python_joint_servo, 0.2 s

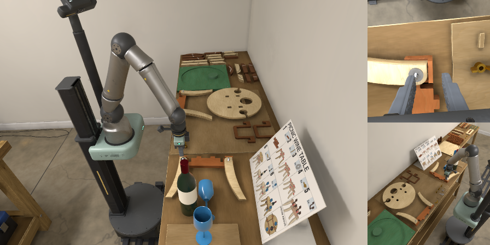R joints 9 18 -15 130 12 33 -33, 390 -131 81, 1 3 -100, -1 100 3, 36. Torso joints 539. Base. Camera 501 -976 929, -8 78 -62, 100 4 -8
arm.servo_j([0.152, 0.320, -0.253, 2.274, 0.211, 0.572, -0.577])
arm.gripper.move(0.036)
torso.move(0.539)
base.move(0.000, 0.000, 0.000)

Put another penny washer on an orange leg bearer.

arm.servo_j([0.159, 0.300, -0.160, 2.328, 0.148, 0.529, -0.807])
